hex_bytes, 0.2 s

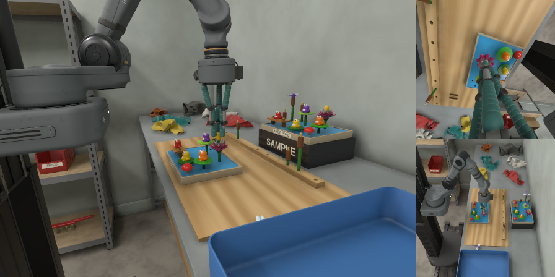R 22 158 650, -1 100 0, -18 0 -98, 12. Base. Camera 279, -1 26 96, 100 5 0

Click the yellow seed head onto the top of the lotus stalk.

7FF7F8821800800800FAD800800800
